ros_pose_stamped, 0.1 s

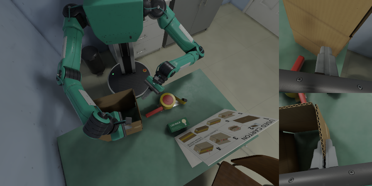R 744 13 1031, -8 45 -89, 98 19 1, 3. L 576 110 964, 46 -67 -58, -82 -57 0, 0. Base. Camera 860 71 1658, -41 2 -91, 11 99 -3
right_pose: {position: {x: 0.7443, y: 0.0128, z: 1.0314}, orientation: {x: -0.618, y: -0.750, z: -0.152, w: 0.181}}
right_gripper: {position: 0.0029}
left_pose: {position: {x: 0.5758, y: 0.1101, z: 0.9645}, orientation: {x: 0.786, y: -0.415, z: 0.406, w: 0.213}}
left_gripper: {position: 0.0000}
base: {forward: 0.0000, left: 0.0000, turn_left: 0.000}

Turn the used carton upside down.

right_pose: {position: {x: 0.7442, y: 0.0129, z: 1.0313}, orientation: {x: -0.617, y: -0.750, z: -0.156, w: 0.182}}
right_gripper: {position: 0.0428}
left_pose: {position: {x: 0.5762, y: 0.1103, z: 0.9645}, orientation: {x: 0.786, y: -0.414, z: 0.406, w: 0.213}}
left_gripper: {position: 0.0400}
base: {forward: 0.0000, left: 0.0001, turn_left: 0.001}
